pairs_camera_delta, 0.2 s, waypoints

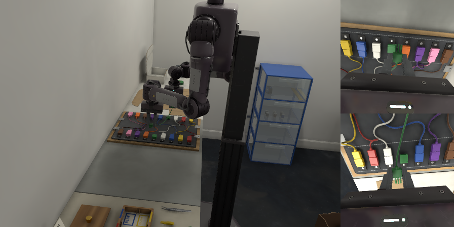R 15 -46 1898, -6 91 42, -99 -10 8, 21. L -99 54 1661, -6 91 41, -99 -10 7, 21. Base. Camera 852, 6 -91 -42

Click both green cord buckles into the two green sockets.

R: position x=-6 y=+12 z=-5 rotation rx=-0.1 ry=+0.0 rz=+0.0 grip=-20 | L: position x=+4 y=+4 z=+14 rotation rx=-0.1 ry=+0.0 rz=+0.0 grip=-21 | base forward=+0 left=+0 turn_left=+0.0
